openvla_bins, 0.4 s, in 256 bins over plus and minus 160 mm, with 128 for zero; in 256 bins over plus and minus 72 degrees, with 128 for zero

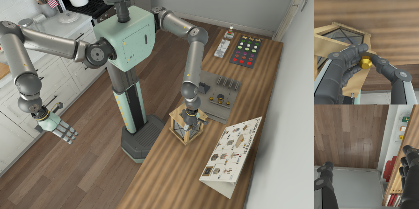R -459 136 893, 6 61 79, 94 23 -25, 126, tips 0 -75 145, 23 74 147, 0 74 147, -23 74 147. L 189 130 1103, 6 60 79, -61 65 -45, 19, tips 0 18 145, 23 -6 147, 0 -19 147, -23 -16 147. Base. Camera 1188, -6 -60 -80

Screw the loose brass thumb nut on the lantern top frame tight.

128 128 128 128 128 128 255 128 128 128 128 128 128 128 128 128 128 128 128 127 129 127 129 137 140 0 128 113 120 128 134 124 128 136 125 128 137 125 128 128 128
